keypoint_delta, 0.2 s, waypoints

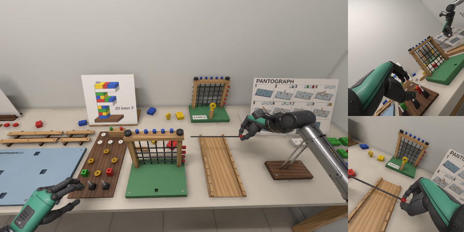R 286 457 419, -27 96 1, 3 0 100, 2, tips 16 34 124, 17 57 125, 6 45 62, -10 43 56, -22 42 51. L -305 481 198, 34 66 67, -31 75 -58, 36, tips 19 -16 126, 21 -67 126, 4 -67 125, -9 -33 68, -20 -33 62. Base. Head 0 35. Camera 1354, 0 64 77, 100 0 0

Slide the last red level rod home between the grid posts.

R493470469499497484499500475t502511497i501489496m500500500r500500500l501499501 L500500500499503497501496502t500500500i500500500r500500499l501500500 B500500500
